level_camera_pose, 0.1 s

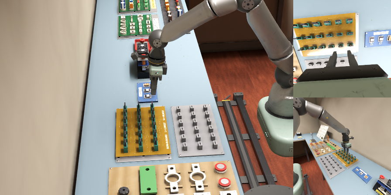R -14 1031 1701, -12 99 0, -4 0 100, 34. Base. Camera 1984, -2 53 85, 100 4 0
R497758675488599500496500600034 B500500500

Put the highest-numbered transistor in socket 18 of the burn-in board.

R498751668479598499496500600034
